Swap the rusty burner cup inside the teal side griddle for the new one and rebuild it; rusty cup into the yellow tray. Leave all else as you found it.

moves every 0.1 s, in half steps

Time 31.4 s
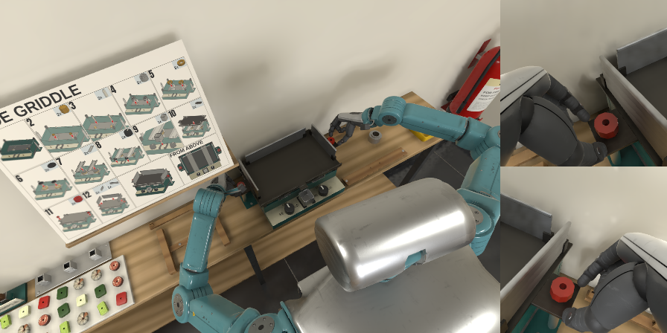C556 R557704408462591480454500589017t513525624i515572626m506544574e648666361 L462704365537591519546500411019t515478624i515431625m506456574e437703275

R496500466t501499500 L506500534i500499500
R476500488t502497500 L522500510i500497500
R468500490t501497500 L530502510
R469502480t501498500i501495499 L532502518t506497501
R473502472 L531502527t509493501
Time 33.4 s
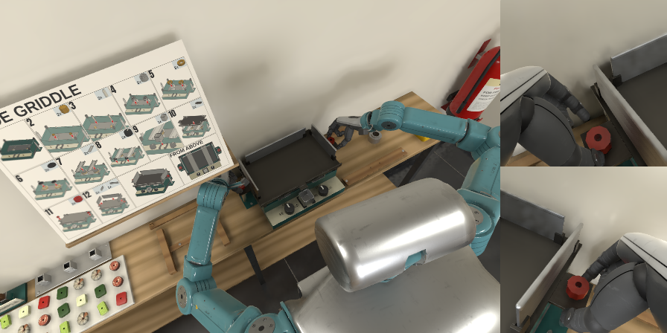C556 R553703405462591481455500589023t515523624i513578626m506544574e649666361 L466704368537591519546500411027t509484624i515429625m506456574e439702280

R471502473i502492499 L531502527t509493500
R471502494i502490499 L529502506t509490500
R468502542i502489499 L532500458t505488499
R477500559i501495499 L520500440t501495500
R501498533i500501500 L494500466t498501500
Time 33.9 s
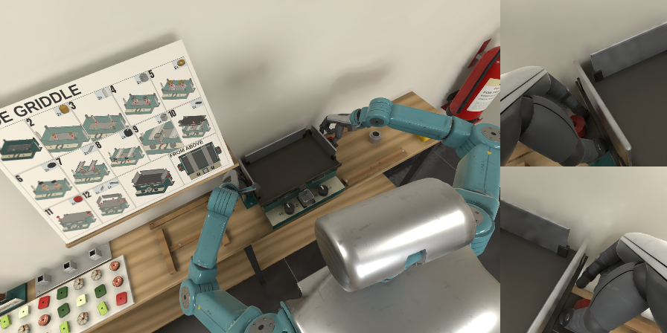C556 R546704410462590480454501589021t516520625i516568625m506544574e642668366 L473704363537591520546501411018t518475624i516427625m506456574e441705279

R522498512i499503501 L478500490t497503500
R532500511 L470500490
R530500518t495505499 L467502480i499505500
R527498528t494507499 L471502473i499508499
R525500516t494510499 L480502487i499510499
